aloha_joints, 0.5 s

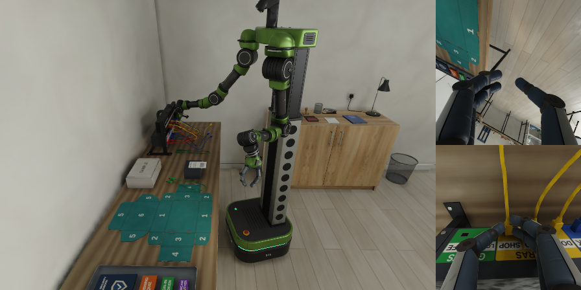R joints 37 31 47 -38 -54 -95, 557 -638 866, 23 -5 -97, 20 98 0, 7, tips 0 -13 145, 12 10 147, -12 12 147. L joints 33 -23 128 -28 -111 -35, 280 428 961, 33 34 -88, -94 6 -33, 22, tips 0 20 146, 12 -19 147, -12 -19 147. Torso joints 746. Base. Camera 661 1358 1706, -21 -86 -46, -97 24 -1
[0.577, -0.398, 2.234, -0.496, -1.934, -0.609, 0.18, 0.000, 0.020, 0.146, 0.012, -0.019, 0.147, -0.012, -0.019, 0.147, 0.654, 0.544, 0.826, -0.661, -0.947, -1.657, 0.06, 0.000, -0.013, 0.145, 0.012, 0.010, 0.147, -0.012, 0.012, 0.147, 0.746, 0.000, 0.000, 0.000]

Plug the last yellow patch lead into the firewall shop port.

[0.572, -0.396, 2.232, -0.497, -1.937, -0.605, 0.17, 0.000, 0.020, 0.146, 0.012, -0.019, 0.147, -0.012, -0.019, 0.147, 0.651, 0.555, 0.809, -0.666, -0.934, -1.642, 0.00, 0.000, -0.001, 0.140, 0.012, -0.001, 0.143, -0.012, 0.000, 0.143, 0.746, 0.000, 0.000, 0.000]
